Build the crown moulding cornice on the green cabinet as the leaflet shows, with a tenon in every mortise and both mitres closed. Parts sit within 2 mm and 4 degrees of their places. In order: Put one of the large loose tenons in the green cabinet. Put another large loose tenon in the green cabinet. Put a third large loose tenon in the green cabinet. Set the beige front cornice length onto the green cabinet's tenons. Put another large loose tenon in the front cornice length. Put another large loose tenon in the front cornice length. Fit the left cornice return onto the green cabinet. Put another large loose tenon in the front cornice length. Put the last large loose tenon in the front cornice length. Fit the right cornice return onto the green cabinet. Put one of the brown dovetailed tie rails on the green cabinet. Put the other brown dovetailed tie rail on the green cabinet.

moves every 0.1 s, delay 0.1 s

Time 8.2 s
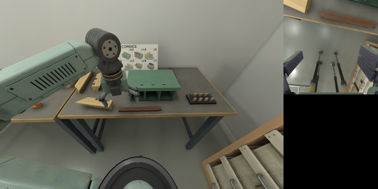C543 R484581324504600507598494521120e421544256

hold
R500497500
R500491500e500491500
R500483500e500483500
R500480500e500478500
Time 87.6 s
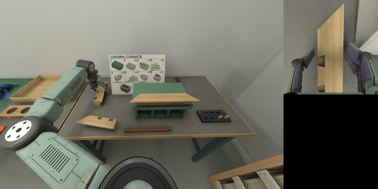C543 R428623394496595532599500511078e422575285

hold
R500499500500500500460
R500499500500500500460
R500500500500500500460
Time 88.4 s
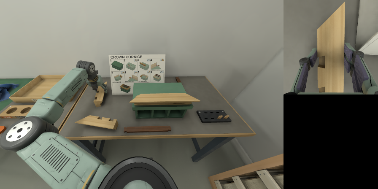C543 R427623394496595532599500511057e422575285

R500500500500500500490
R500500500500500500490
hold
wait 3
R498487498499505502500
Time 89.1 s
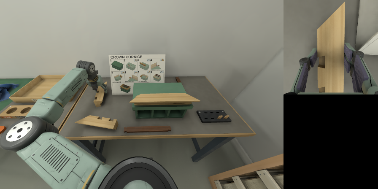C543 R427623394496595532599500511057e422575285

R496473494498511503500
R492460489496519505500
R489458485494525507500e502479500
R488457483493529508500
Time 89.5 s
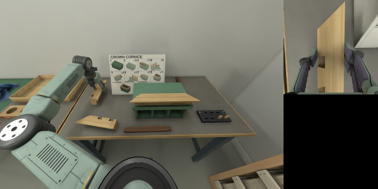C543 R426614392497595530600504496057e422570284

R488456482492530508500
R487457482492531507500
R488458483492532506500
R490461483492532506500
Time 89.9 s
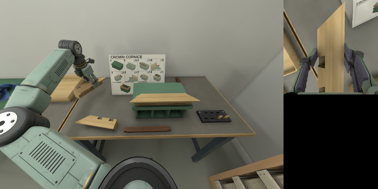C543 R421597385498598521588512455057e424560285

R493464484493531505500
R498467485493532504500
R503471487493532503500
R510474488493532503500
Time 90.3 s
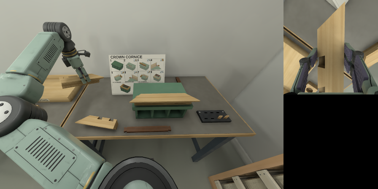C543 R418582378499599512558510420057e427552286

R514478489492532502500
R520483491493532501500
R525487493493532501500e509488507
R532491494493532500500e509487505
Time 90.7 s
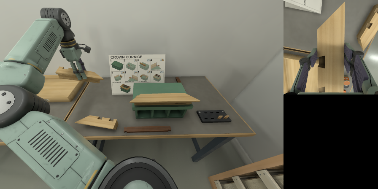C543 R423573374499600502516502401057e430547289

R539495495493532499500e509490508
R546500497493532498500e508496511
R549504498493531497500e510497513
R553506500493532496500e512496515
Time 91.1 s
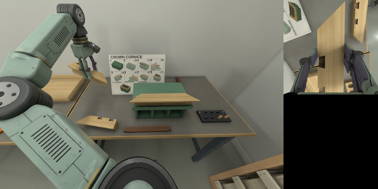C543 R439571371499600493470493405057e433543292

R554508500493532495500e514495517
R554508500493532494500e515495517
R553509499493531494500e516497518
R551509498494531493500e515499518
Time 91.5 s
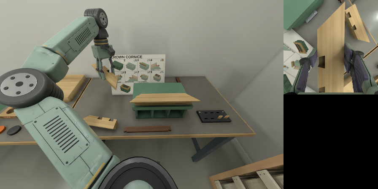C543 R460574371500599483431487429057e439541299

R549510497494531492500e515501518
R543511495494531491500e513503516
R538513494494529491500e511505514
R530515494495525492500e507508512
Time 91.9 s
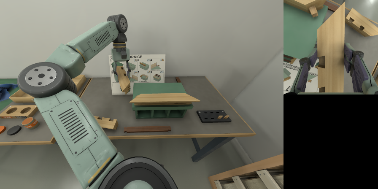C543 R480578370500597474406492468057e445541306

R522516494496519494500
R514517495498511496500
R509517496499505498500
R504510497
